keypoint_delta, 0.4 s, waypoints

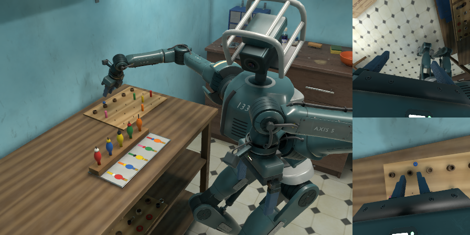R -357 728 1411, -44 87 23, 47 0 88, 30. L 175 541 536, 0 100 0, -33 0 94, 110. Base. Camera 822, -1 53 85, 100 2 0

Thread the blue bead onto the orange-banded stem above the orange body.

R485525525499499501501499500 L500500500 B500500500
